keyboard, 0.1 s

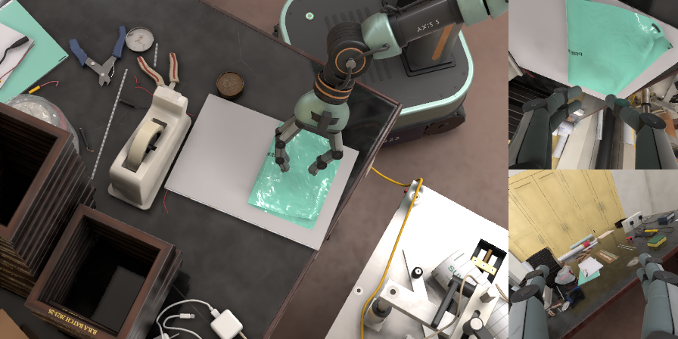R -245 1170 1164, -77 7 -64, -56 41 72, 126, tips 0 -75 146, 12 74 147, -12 74 147. L 76 1378 500, -30 80 -52, 95 25 -16, 34, tips 0 26 145, 12 -24 146, -12 -25 147. Camera 1453, 0 94 33, 100 0 0

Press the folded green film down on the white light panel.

L> f5 s1 q1 j2
